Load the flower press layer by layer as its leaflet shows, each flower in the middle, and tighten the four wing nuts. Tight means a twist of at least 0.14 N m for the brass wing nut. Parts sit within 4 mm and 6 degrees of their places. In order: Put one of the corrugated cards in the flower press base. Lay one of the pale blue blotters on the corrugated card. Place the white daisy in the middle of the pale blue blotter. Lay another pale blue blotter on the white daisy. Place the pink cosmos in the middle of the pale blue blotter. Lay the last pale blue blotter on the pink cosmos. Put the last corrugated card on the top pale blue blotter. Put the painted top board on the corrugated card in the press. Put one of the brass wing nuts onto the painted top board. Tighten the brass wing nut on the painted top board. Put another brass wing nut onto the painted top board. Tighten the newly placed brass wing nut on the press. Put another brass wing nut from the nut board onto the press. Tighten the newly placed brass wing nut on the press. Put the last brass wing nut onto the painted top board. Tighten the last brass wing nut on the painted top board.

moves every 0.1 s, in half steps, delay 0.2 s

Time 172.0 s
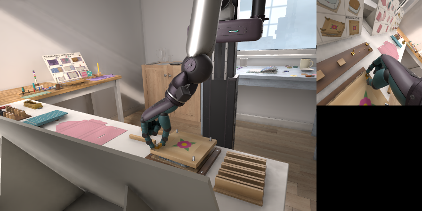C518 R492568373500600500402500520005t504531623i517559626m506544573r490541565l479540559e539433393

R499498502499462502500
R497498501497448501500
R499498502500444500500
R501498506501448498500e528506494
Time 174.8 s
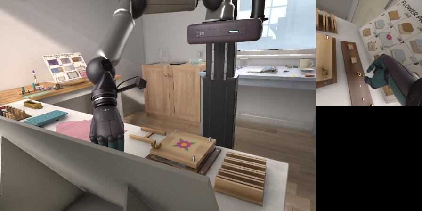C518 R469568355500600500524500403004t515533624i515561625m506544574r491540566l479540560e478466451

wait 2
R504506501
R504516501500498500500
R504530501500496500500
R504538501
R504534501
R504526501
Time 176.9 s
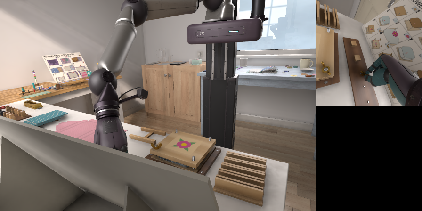C518 R470575354500600500526500403000t515538625i516553626m506544574r491540566l479540560e479472449

R538440518500512500500t501511496m500500497r500500497
R573428531500520500500t501512496i502488496m500500497r500500497l501500497
R605432548500526500500t502512496m500500497r500500497
R631446560500532500500m500500497r500500497l501501498
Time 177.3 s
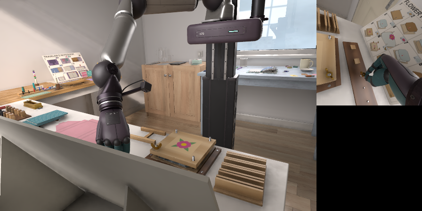C518 R475567356500600500520500402000t514539624i517552626m506544571r490540562l479540557e477460451

R645462567500534500500m500500497r500500497l500500498
R650472570501536498500
R651480573501536498500t502511497m500500497r500501497l500500498
R646486573502536501500
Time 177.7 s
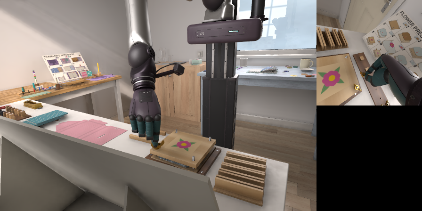C518 R495560364500600499505499400000t515539624i517551626m506544567r490540559l479540554e482439444

R641492569502534501500t502512496m500500497l500501498e591458399
R622498562501528503500
R597502550502522501500i502489496m500501498r499501499l500501499
R563504535502514501500
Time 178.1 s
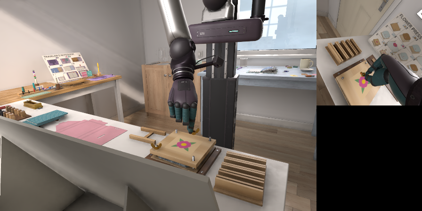C518 R522558376501600499482499402000t514539624i517551626m506544564r491541557l479541552e500424422

hold
R513500509t502511496r500502499
hold
hold
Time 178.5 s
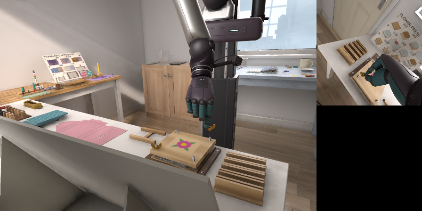C518 R529559380500600500476500403000t515539624i517552626m506545563r490542556l478541551e504425417

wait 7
R499500502
hold
hold
R499508502t503512496
R499516502
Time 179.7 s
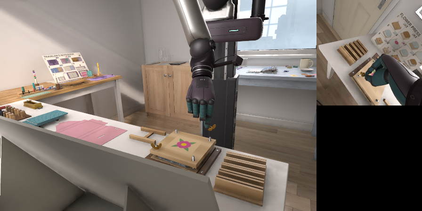C518 R530559380500600500476500403000t515539624i517552626m506545563r490543556l478541551e504425417

R498526499
R498530499
R498526499
R500520500
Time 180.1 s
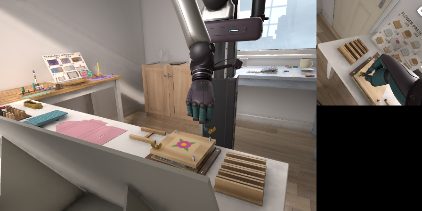C518 R529562380500600500476500403000t515539624i517552626m506545563r490543556l478541551e503427416

R502512501
R502508501
R500504500
hold
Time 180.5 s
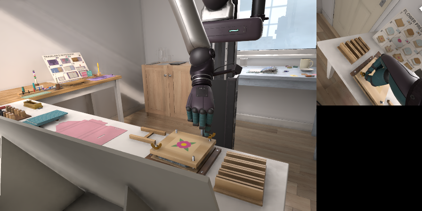C518 R529565379500600500476500403000t515539624i517552626m506545563r490543556l478541551e503431415

R499500502
R498500503
R499500504
R501500506
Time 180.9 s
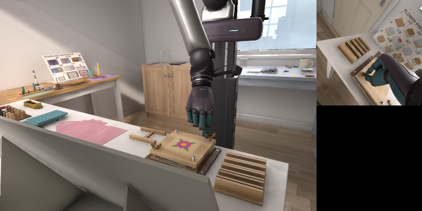C518 R529566379500600500476500403000t515539624i517551626m506545563r490543556l478541551e503432415

hold
R502502501
hold
R500504500
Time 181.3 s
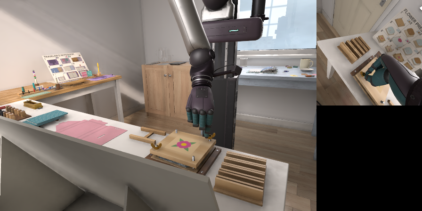C518 R529566380500600500476500403000t515539624i517552626m506545563r490543556l478541551e503432415

hold
hold
hold
Rt502509497i501492497
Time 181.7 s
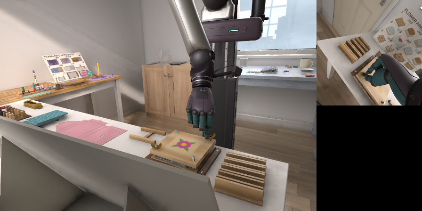C518 R529567379500600500476500403000t515539624i517551626m506545563r490543556l478541551e503433414

Rt501503499i500497499
Rt500499500i500501500
Rt500497500i500503500
Rt500495500i500505500
Rt500484500i498522500m500499505r500498504l500499502
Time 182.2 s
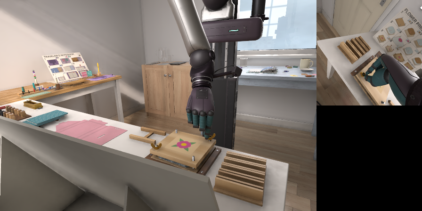C518 R529567379500600500476500403000t515538624i516552626m506545563r490543556l478541551e503433414

Rt500486500i498516500m500499504l500498505
Rt500493500m500499507r500498507l500499504
Ri500500499m500500504r500500504
Ri500499500m500501504r500500502l501500502
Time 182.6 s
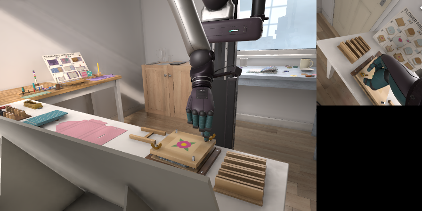C518 R529567379500600500476500403017t515525624i515569626m506544566r490541559l478540554e503433414

R502500501m500500502r500500502
R503502502500502500500m500500502l500500502
R507504500m500500502r500500502l500500502
R519504496m500500502r500500502
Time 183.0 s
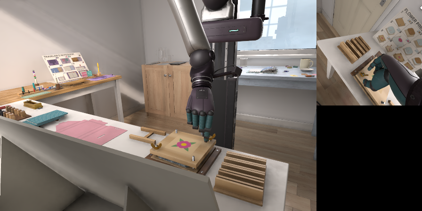C518 R529567379500600500476500403018t515524624i515570626m507544571r490541563l479540557e503433414

R531502489
R534500477m500500501
R526500467l500499501
R507498461
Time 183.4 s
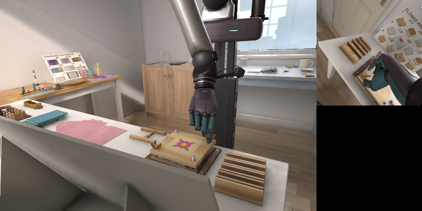C518 R532567378500600500475500403017t515524624i515569626m507544573r490541566l478540559e504434412

R489498462
R469498475t502504500
R457498486t501506499l501500500
R456498487t498508499e477500521
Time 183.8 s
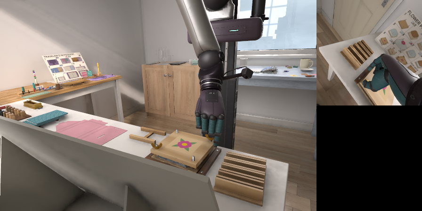C518 R534567372500600501475501403023t515519625i515569626m507544574r490541566l478539560e508433409

R459498485t495508499
R462498496t491509499
R469498518t492506499
R485498541t497500500
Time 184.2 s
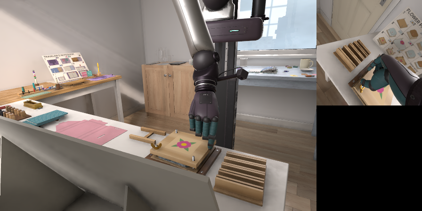C518 R529567370500600500475500403018t520524625i515569626m507544574r490541566l479539560e506433411

R505500551t500497500
R523500549t502496501
R534502539
R542500520t501498500
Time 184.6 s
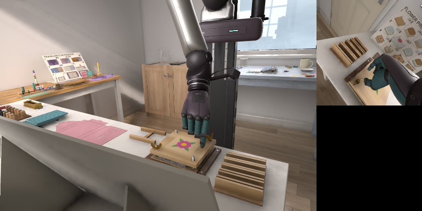C518 R526567374500600500475500403014t513527624i515569626m507544574r490541566l479539560e502433415

R545500501
R537498481
R526498467
R509498461
